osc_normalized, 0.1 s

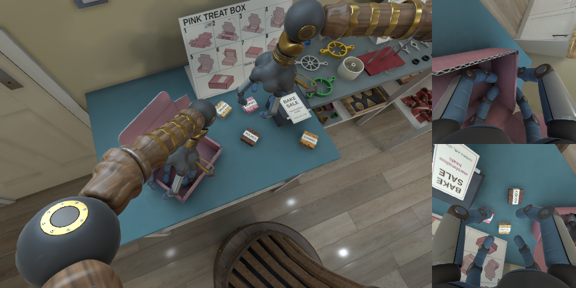R 566 -341 158, 6 14 -99, 56 82 15, 78, tips 0 -49 179, 49 0 179, 0 49 179, -49 0 179. L 599 59 40, -9 72 -69, -76 39 51, 47, tips 0 40 180, 29 -5 175, 4 -26 174, -34 5 179. Base. Camera 388 53 763, 26 -28 -93, -71 -71 2

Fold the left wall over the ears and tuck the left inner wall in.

[0.000, 0.000, 0.000, 0.000, 0.000, 0.000, 0.19, 0.000, 0.000, 0.000, 0.000, 0.000, 0.000, 0.000, 0.000, 0.000, 0.000, 0.000, 0.000, 0.000, -0.005, 0.012, -0.112, -0.012, 0.005, 0.50, 0.000, -0.008, -0.006, 0.009, 0.008, 0.006, -0.007, -0.016, 0.006, -0.014, -0.006, 0.000, 0.000, 0.000, 0.000]
